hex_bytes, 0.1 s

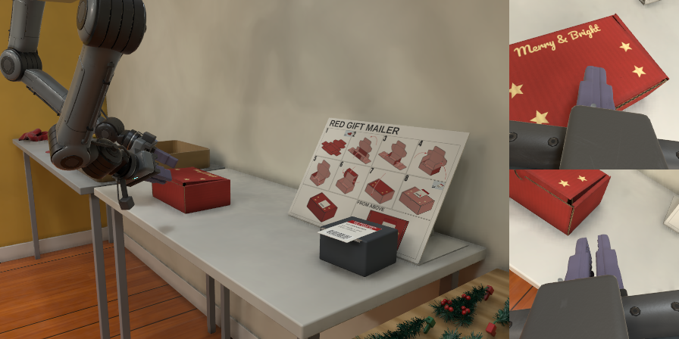R -230 255 1114, 47 38 80, 85 -43 -30, 10. L -249 265 1353, 88 47 -1, -1 0 -100, 0. Base. Camera 392, 0 21 98, 100 0 0

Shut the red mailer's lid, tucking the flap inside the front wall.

800800800800800800E4B800800800800800800FFF800800800
